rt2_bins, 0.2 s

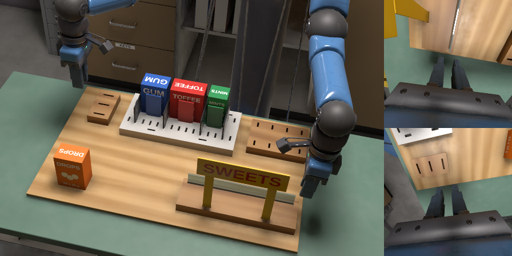R 601 -220 154, 0 0 -100, 96 29 0, 20. L 588 413 104, 2 -6 -100, -96 -28 0, 20. Base. Camera 1453 538 1078, -64 -32 -70, -49 87 5

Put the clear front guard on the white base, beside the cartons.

0 128 128 128 128 128 128 200 128 126 122 128 128 128 200 128 128 128
